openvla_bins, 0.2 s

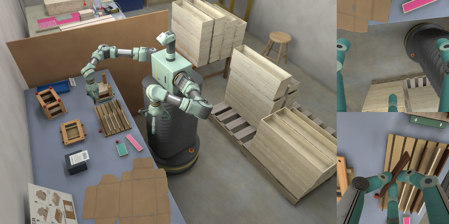R -554 -109 1901, -1 69 72, 100 -5 6, 10, tips 0 -9 147, 13 8 146, -13 7 147. L -71 57 1517, 0 70 72, -76 -47 45, 142, tips 0 82 147, 71 -41 147, -71 -41 147. Base. Camera 1444, 0 -70 -72

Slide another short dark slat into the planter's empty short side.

122 100 144 128 148 149 0 128 128 128 128 128 128 128 128 128 128 128 128 128 128 128 255 128 128 128 128 128 128 128 128 128 128 128 128
